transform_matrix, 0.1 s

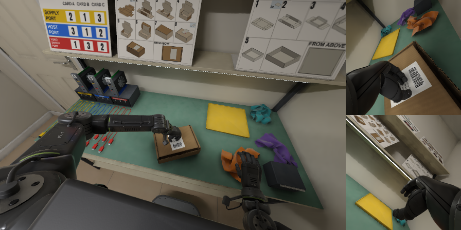R 349 -211 211, 77 0 -64, 64 -1 77, 40, tips 12 12 105, 18 65 105, 4 65 106, -10 66 102, -23 68 92. L 438 84 92, -8 11 -99, -61 78 14, 20, tips 13 -23 104, 18 -55 105, 3 -55 105, -11 -56 102, -23 -58 92. Base. Head 13 50. Camera 127 17 697, 63 15 -77, 23 -97 0
right matrix: 0.005 0.641 0.768 0.349 1.000 -0.007 -0.001 -0.211 0.004 0.768 -0.641 0.211; gripper: 0.040; thumb: 0.012 0.012 0.105; index: 0.018 0.065 0.105; middle: 0.004 0.065 0.106; ring: -0.010 0.066 0.102; little: -0.023 0.068 0.092
left matrix: -0.789 -0.609 -0.084 0.438 -0.615 0.781 0.108 0.084 0.000 0.137 -0.991 0.092; gripper: 0.020; thumb: 0.013 -0.023 0.104; index: 0.018 -0.055 0.105; middle: 0.003 -0.055 0.105; ring: -0.011 -0.056 0.102; little: -0.023 -0.058 0.092
base: 0.000 0.000 0.000
head: 0.231 0.871

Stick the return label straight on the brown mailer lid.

right matrix: 0.005 0.641 0.768 0.350 1.000 -0.007 -0.001 -0.210 0.005 0.768 -0.641 0.212
left matrix: -0.789 -0.608 -0.085 0.425 -0.614 0.781 0.111 0.077 -0.001 0.140 -0.990 0.109; gripper: 0.021; thumb: 0.013 -0.023 0.105; index: 0.018 -0.056 0.106; middle: 0.004 -0.056 0.105; little: -0.023 -0.059 0.092
head: 0.230 0.870
